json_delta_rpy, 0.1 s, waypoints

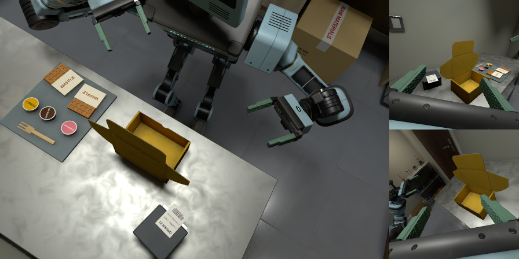R 390 -123 1128, 58 71 -40, 65 -69 -30, 104. L 447 300 1078, 67 -74 -7, -73 -65 -21, 110. Base. Camera 835 169 1752, -41 -4 -91, -38 92 13

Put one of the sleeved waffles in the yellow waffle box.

{"right": {"position": {"x": 56.1, "y": -49.0, "z": -59.9}, "rotation": {"roll": -12.5, "pitch": 11.9, "yaw": -13.6}}, "left": {"position": {"x": 0.0, "y": 0.2, "z": -0.1}}, "base": {"forward": 0.2, "left": -0.3, "turn_left": 0.0}}
